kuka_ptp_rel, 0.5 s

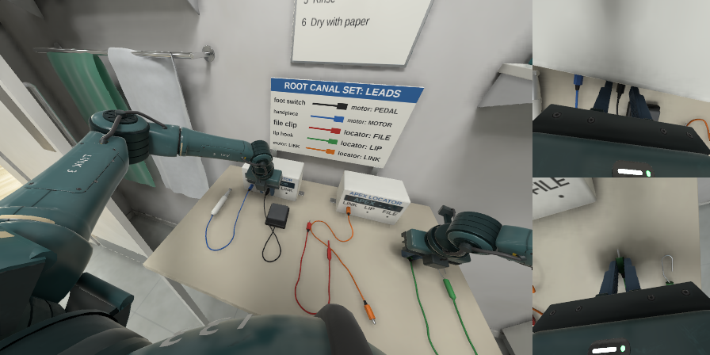R joints 96 55 -122 107 -112 53 -119, 488 -274 865, 31 0 -95, 1 -100 0, 12. L joints 94 35 -114 87 -102 58 -121, 573 186 894, 31 0 -95, 1 -100 0, 30. Torso joints 413. Base. Camera 110 28 1352, 74 26 -63, 33 -94 0

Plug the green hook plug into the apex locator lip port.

R: PTP_REL {A1 4.70, A2 -4.45, A3 3.89, A4 3.35, A5 4.66, A6 7.38, A7 4.13}
R: GRIP(0.0)
L: PTP_REL {A1 5.81, A2 3.68, A3 0.46, A4 12.85, A5 -2.15, A6 10.98, A7 26.11}
